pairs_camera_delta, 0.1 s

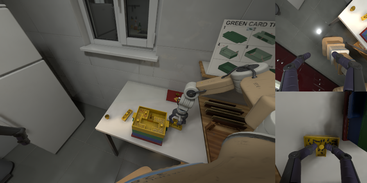R 272 224 698, 0 73 68, -91 -28 30, 21, tips 0 -19 146, 0 18 146. L -380 164 283, 0 73 68, 90 -30 32, 59, tips 0 38 146, 0 -38 146. Base. Head -26 43. Camera 1480, 0 -73 -68

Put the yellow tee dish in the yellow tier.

R: position x=+0 y=+0 z=+0 grip=-8 thumb thumb_x=+0 thumb_y=+5 thumb_z=+0 index index_x=+0 index_y=-4 index_z=+0 | L: position x=+0 y=+0 z=+0 rotation rx=+0.0 ry=+0.0 rz=-0.1 grip=+1 thumb thumb_x=+0 thumb_y=+0 thumb_z=+0 index index_x=+0 index_y=+0 index_z=+0 | base forward=+0 left=+0 turn_left=+0.0
